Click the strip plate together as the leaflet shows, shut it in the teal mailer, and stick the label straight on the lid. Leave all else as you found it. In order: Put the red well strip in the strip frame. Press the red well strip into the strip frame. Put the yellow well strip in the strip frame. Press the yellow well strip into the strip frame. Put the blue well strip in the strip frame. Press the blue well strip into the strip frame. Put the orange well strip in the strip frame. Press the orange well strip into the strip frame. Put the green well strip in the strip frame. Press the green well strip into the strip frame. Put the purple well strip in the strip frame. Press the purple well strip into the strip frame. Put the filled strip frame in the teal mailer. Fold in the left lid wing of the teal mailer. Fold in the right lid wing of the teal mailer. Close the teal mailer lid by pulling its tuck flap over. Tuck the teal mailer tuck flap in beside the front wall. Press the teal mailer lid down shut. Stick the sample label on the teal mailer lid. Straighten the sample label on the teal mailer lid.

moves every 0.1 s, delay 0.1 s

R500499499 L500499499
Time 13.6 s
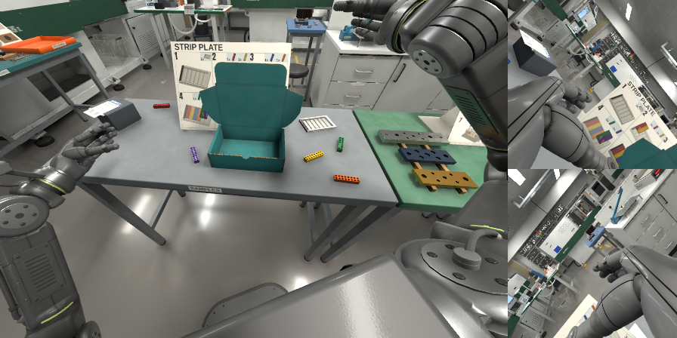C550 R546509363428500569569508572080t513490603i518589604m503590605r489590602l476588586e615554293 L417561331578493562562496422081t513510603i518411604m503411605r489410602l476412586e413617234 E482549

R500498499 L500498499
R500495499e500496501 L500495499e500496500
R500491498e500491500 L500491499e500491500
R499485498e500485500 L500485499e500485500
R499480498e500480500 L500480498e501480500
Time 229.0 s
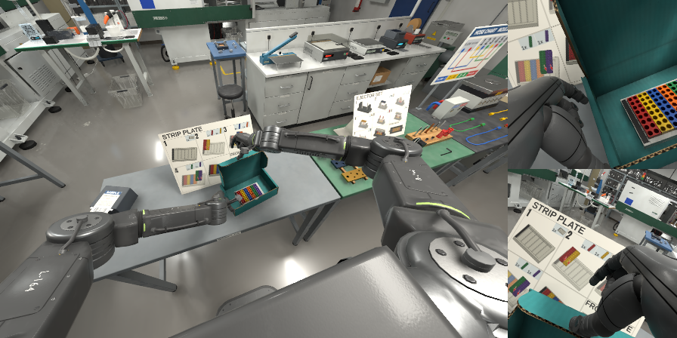C551 R482615371458591504455475586028t513511605i513568606m505536562r492534555l482533550e581572320 L473662342533592520557497418054t509503603i512409602m505464562r492466555l482467550e415587277 E481550

Lt504488500i501517503
Lt502495500i501510501
Lt501500500
L499501500i500502500
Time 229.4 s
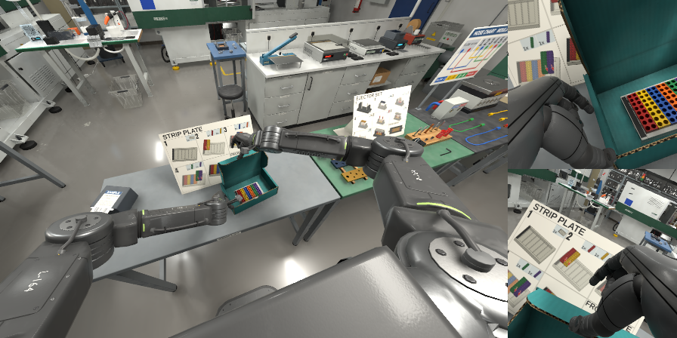C551 R482614371458591505455475586028t513511605i513568606m505536562r492534555l482533550e581572321 L474662342533592520557498418032t513490604i513428605m505464562r492466555l482467550e415587278 E481550

R495502499 L500504498t499502500
R492504498 L501507495500500501500
R496510491 L501508494
R504515484501500501500 Lt498502500
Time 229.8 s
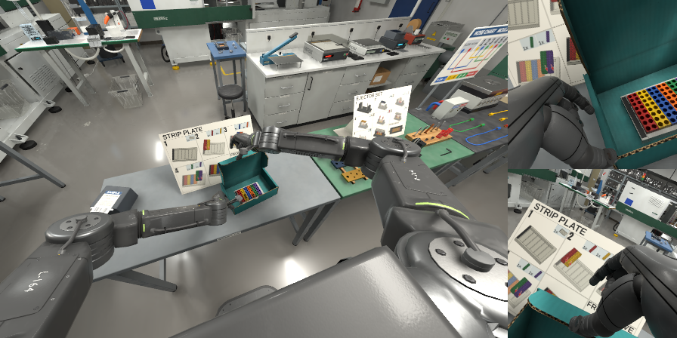C551 R481615371458591505455475586028t513511605i513568606m505536562r492534555l482533550e580572321 L474662342533592520557498418032t514490604i513429605m505464562r492466555l482467550e415587278 E481550

R512520476502501501500
R518522471502501502500 Lt495504501
R520524469502501502500 Lt493505501
R520527470503501502500
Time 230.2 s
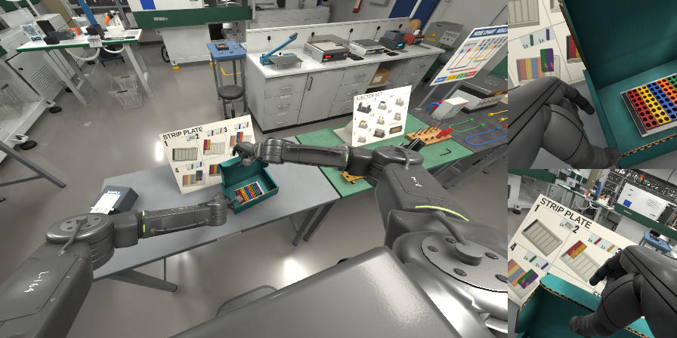C550 R485621365457590507456473586028t513511605i513568606m505536562r492534555l482533550e584577318 L474662341533592519557497418033t516492604i513429605m505464562r492466555l482467550e415587278 E481550

R517531473503501502500 Lt492501500
R515536477503501502500
R512540481503502502500e508524479 Lt491501500
R511543485504502503500i499496499 L501507498
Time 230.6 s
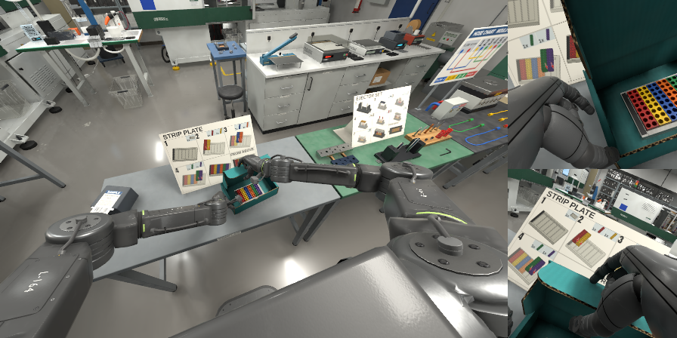C550 R490630357455589510457468585029t513511605i513571606m505536562r492534555l482533550e590583311 L474662342533592519557497418031t516490605i513429605m505464562r492466555l482467550e415587278 E481550

R509545488505503503500 Lt489506499
R506550492506503504500i499498500 Lt489507499
R504551496507504504500i498502501 Lt489510499
R502547497508504505500t500500499i498501501 Lt495507499
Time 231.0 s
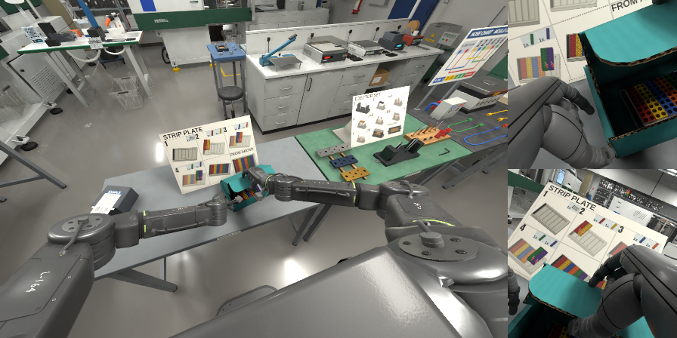C550 R492642354451585518461461583029t512509605i513565605m505536562r492534555l482533550e591592305 L473663342532593520557497418032t509491604i513429605m505464562r492466555l482467550e415588280 E481550

R504538494508504505500t500504500i500494500m500500499 Lt504500500
R506530490507504504500t501510499i501488499m500500497r500500498l500500498e492531466 Lt506497501
R506523490506503504500t501509500i501490499e493524471 Lt505497501
R505518492504503503500t501505500i501493499m500500497r500500497e493519478
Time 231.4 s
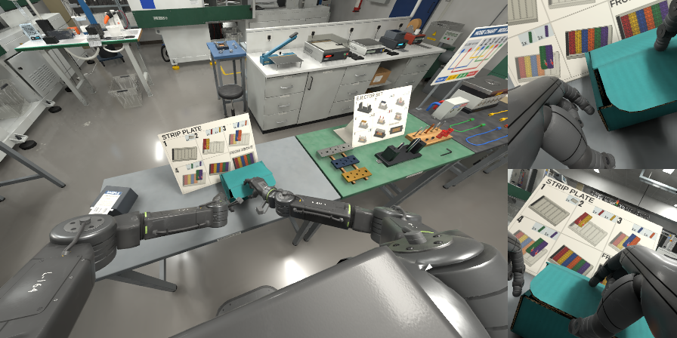C551 R493653351447581526467452581028t512510605i513565605m505536560r492534554l482533549e589604291 L474664341532593520557498418034t511493604i513429605m505464562r492466555l482467550e416588277 E481550

R503513495t500502500i500494499m500500497l500500498e494514484
Rt501501500i500495500r500500498
R500504499t501501500i500496500r499501499
Rt501501500i500497500m500500501
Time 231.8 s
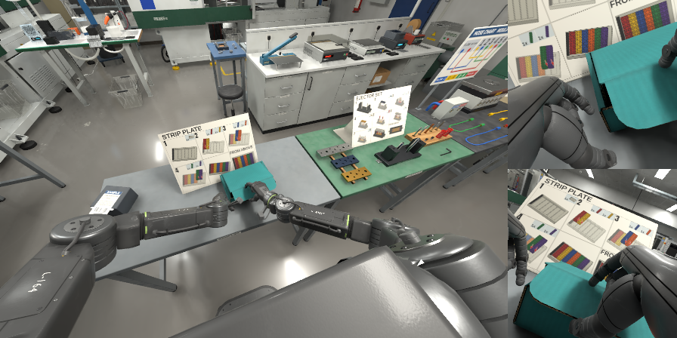C551 R494656350446579529469449580029t512509605i513565606m505536557r492534551l482533546e588609286 L474664341532593520557498418033t512492605i513429605m505464562r492466555l482467550e416588278 E481550

Rt501501500r500501501l500500501
Rm500500502
R500500499t501501500i499498500m500500502r500500502 L499499499500501500500
R506493492501504500500l500500501 L496489498500502500500
R514485484502508500500t501502500i500497500 L492476497500504500500e483482501
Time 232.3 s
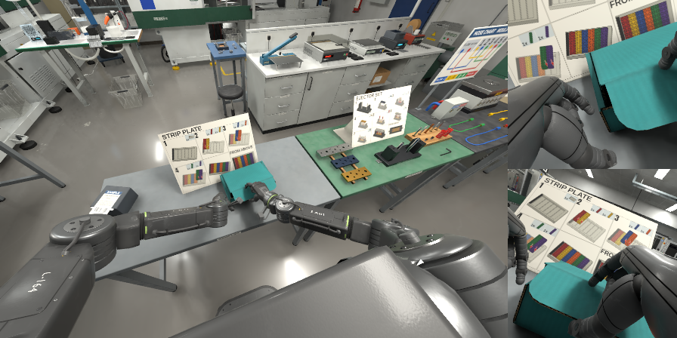C551 R494656350446579530470449580030t512508605i513566606m505536559r492534553l482533547e587609285 L474664341532593520557498418033t512492605i513429605m505464562r492466555l482467550e416588278 E481550

R521477476502512501500 L489467498501509501500e477475500
R524473472503514501500i500497499 L488466499502513501500e476472500
R519478477502512501500t501501500 L491475500502512501500
R512486485 L494485500
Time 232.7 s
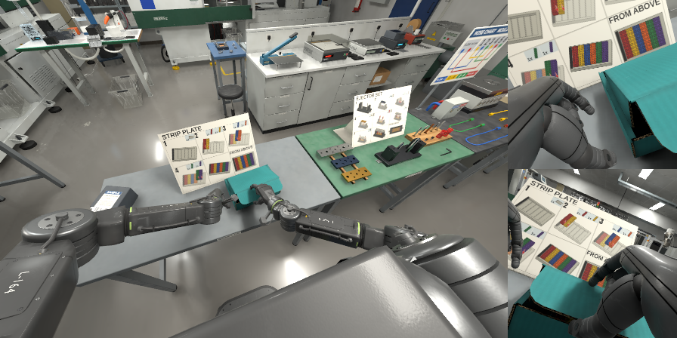C551 R500650344450578537479447582030t512508605i513566605m505536560r492534553l482533548e593607281 L471655340533593518549499413033t512492605i513429605m505464562r492466555l482467550e410583277 E481550

Rt500502500i499503500m500500503r500500502l500500501 L497494500500504500500
Rt500502500
Ri500505501
Rl501500501
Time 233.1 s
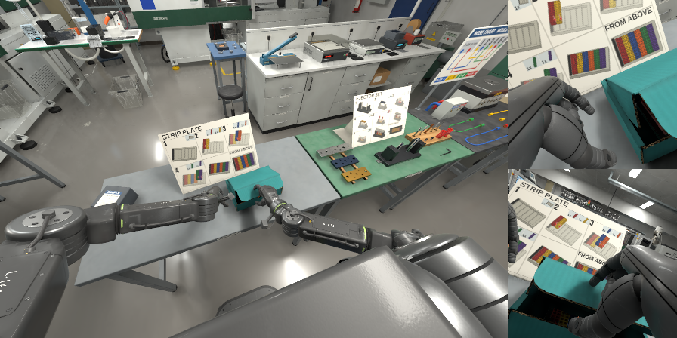C551 R503648342451577540484446583029t513510605i512567605m505536562r492534555l482533549e595607278 L470653341533593516545500411033t512492605i513429605m505464562r492466555l482467550e407579277 E481550

Ri500502500
hold
Rl500499501
Ri500499500
R499499498
R499499497
Ri500498500
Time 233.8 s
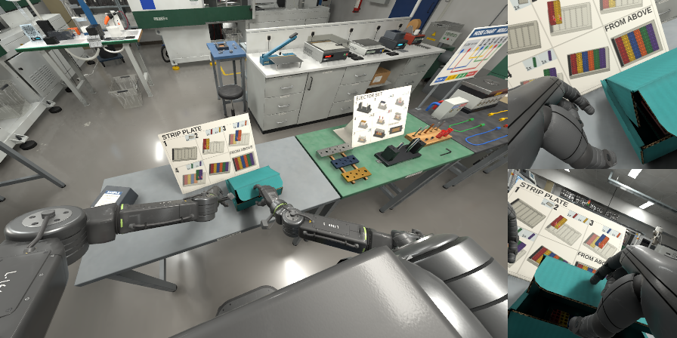C551 R503648342451577540484446583029t513511605i513569605m505536563r492534555l482532550e595607278 L470653341534593516545500410033t512492605i513429605m505464562r492466555l482467550e407579277 E481550

hold
hold
R500500499504501502500i500498500 L505501507
R502501499507503503500 L511503516500501500500
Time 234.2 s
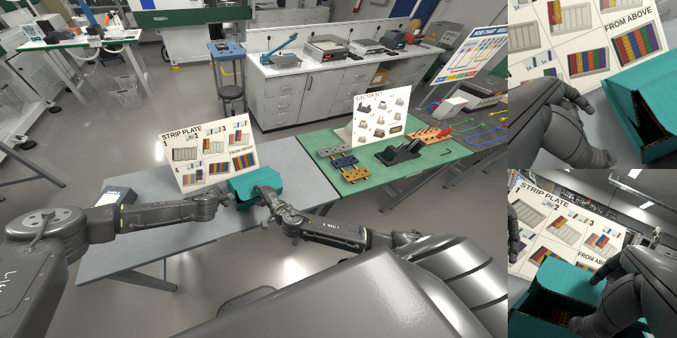C551 R502648342451577540484446583029t513511605i513568605m505536563r492534555l482532550e595607277 L470653341534593516545500410033t512492605i513429605m505464562r492466555l482467550e407579277 E481550

R503502498511505505500 L517507525
R505504498514506507500e489516478 L519511528501501500500
R505504498516507508500e486516478 L516515522
R504505497517507508500e485515482 L511517514
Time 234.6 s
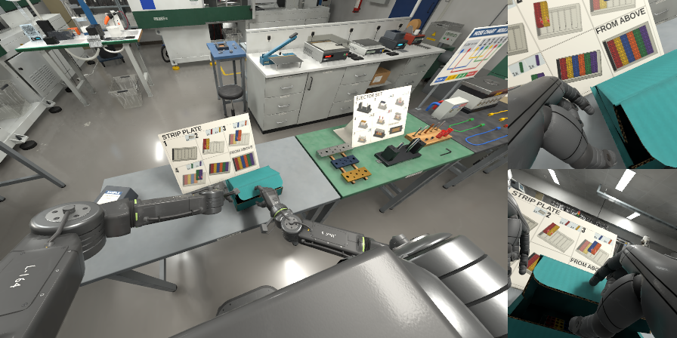C551 R503648342449569551491437577028t513511605i513567605m505536563r492534555l482532550e594610272 L475655348534593516543500410033t512492605i513429605m505464562r492466555l482467550e413581281 E481550

R503504497516507507500 L505517506
R502503497514506506500 L502516501
L500514500
Ri500500499 L500513499
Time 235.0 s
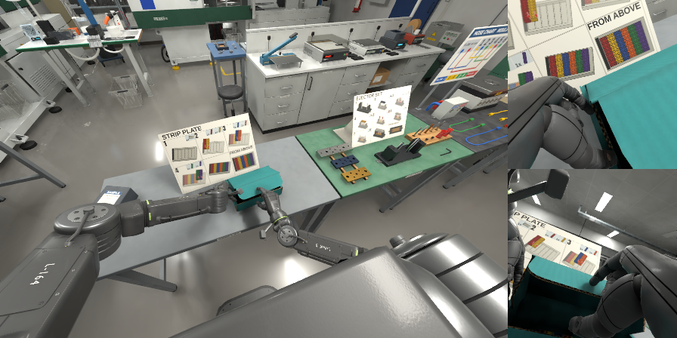C551 R505649342449556565501425566028t513511605i513567605m505536563r492534555l482532550e590614268 L476661351534593516543500410033t512492605i513429605m505464562r492466555l482467550e419584282 E481550

L500512498
Ri500501500 L500514498500500500500
Lt498500500e506505500
L502513500
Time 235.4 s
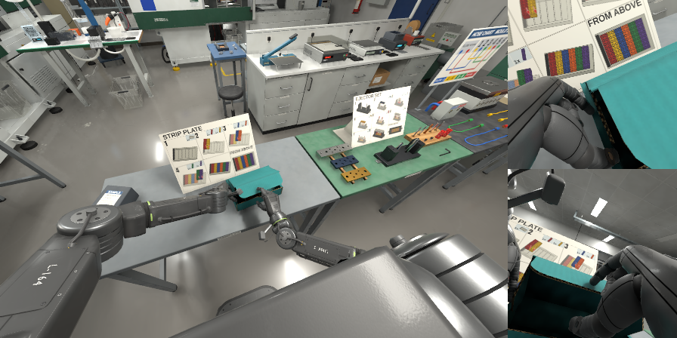C550 R505649343449554567503423564029t513511605i513568605m505536563r492534555l482532550e588615269 L476662352535592516543499410033t515492604i513429605m505464562r492466555l482467550e419586283 E481550

Lt496500500
R500501501500500500500i500499500 Lt495500500
Lt494500500
hold
R500500503 Lt493500500
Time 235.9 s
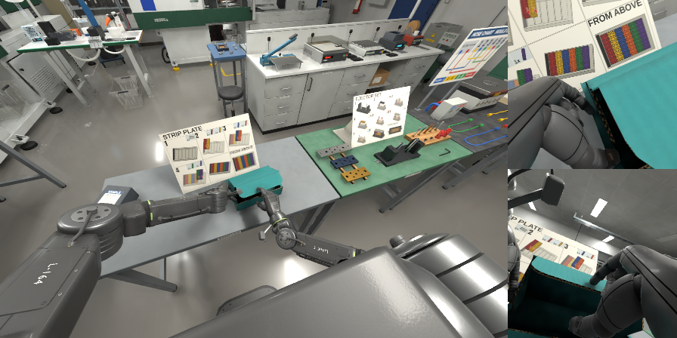C550 R505649343449554567503423564029t513511605i513568605m505536563r492534555l482532550e588615269 L476662352535592516543500410033t516492604i513430605m505464562r492466555l482467550e419585283 E481550

R499497506
R498494510 Lt492500500
R496489516i500499500
R494486520 Lt491500501i499500501
R493486522
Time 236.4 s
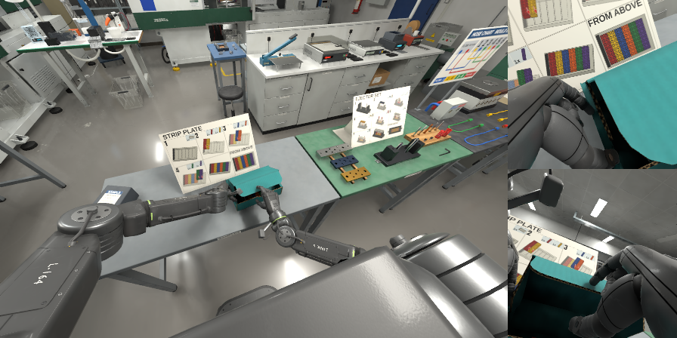C550 R504648345449554567503423564028t513511605i513567605m505536563r492534555l482532550e588615270 L476662352535592516543500410033t515492604i513430605m505464562r492466555l482467550e419585283 E481550

R492486523 Lt491499500
R491482522498499499500 Lt490500500i500499500
R491474523497499499500
R490466524495498498500
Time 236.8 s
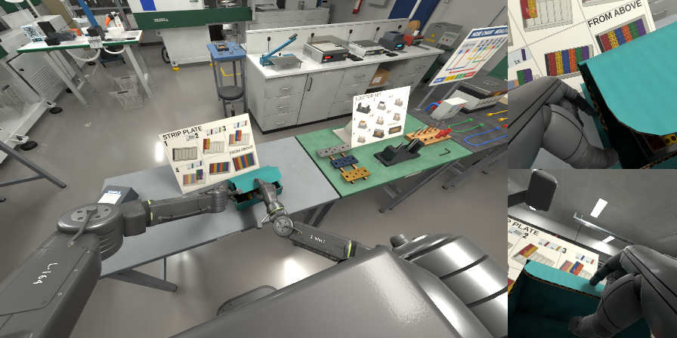C550 R502643351449554567502423564028t513511605i513567605m505536563r492534555l482532550e586615273 L476661352535592516544500410033t514492605i512430606m505464562r492466555l482467550e419585284 E481550

R490461526494498498500 Lt490500499i501499500
R488460529494497497500i500501500
R486462532494497497500e498487538 Lt489500499
R484466536494497497500e494485543
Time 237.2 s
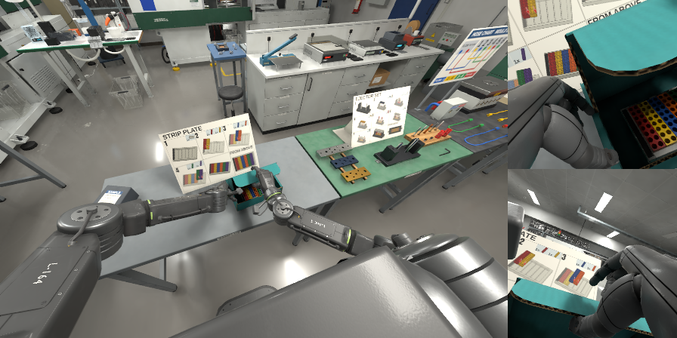C550 R499632358449559563500427568028t513511605i513567605m505536563r492534555l482532550e586614278 L476662352535592516544499410033t514492605i512430605m505464562r492466555l482467550e419585284 E481550

R483469538494498498500e491483544
R483473541494498498500 Lt488500499i501499500
R484478539494498498500
R490486526494498497500
